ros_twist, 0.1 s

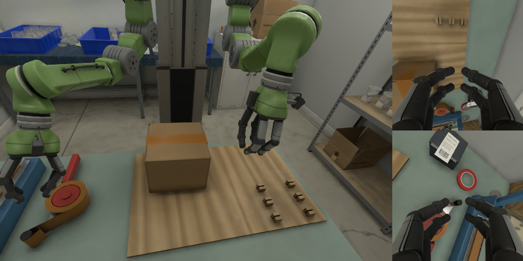R 602 -443 956, 52 -16 -84, 40 -82 40, 30, tips 18 -23 146, 18 23 147, -18 23 147, -18 -23 147. L 617 76 1056, 19 -15 -97, 98 0 19, 12, tips 18 14 146, 18 -13 146, -18 -14 146, -18 14 146. Base. Camera 917 -145 1365, -76 19 -62, 19 98 7

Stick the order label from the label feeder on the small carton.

right_twist: {linear: {x: 0.095, y: 0.092, z: -0.042}, angular: {x: -0.70, y: -0.54, z: 0.74}}
right_gripper: {position: 0.029}
right_thumb: {thumb_x: 0.000, thumb_y: 0.000, thumb_z: 0.000}
right_index: {index_x: 0.000, index_y: 0.000, index_z: 0.000}
right_middle: {middle_x: 0.000, middle_y: 0.000, middle_z: 0.000}
right_ring: {ring_x: 0.000, ring_y: 0.000, ring_z: 0.000}
left_twist: {linear: {x: -0.099, y: -0.039, z: -0.031}, angular: {x: -0.11, y: 0.19, z: -0.08}}
left_gripper: {position: 0.012}
left_thumb: {thumb_x: 0.000, thumb_y: 0.000, thumb_z: 0.000}
left_index: {index_x: 0.000, index_y: 0.000, index_z: 0.000}
left_middle: {middle_x: 0.000, middle_y: 0.000, middle_z: 0.000}
left_ring: {ring_x: 0.000, ring_y: 0.000, ring_z: 0.000}
cmd_vel: {linear: {x: 0.000, y: 0.000}, angular: {z: 0.00}}
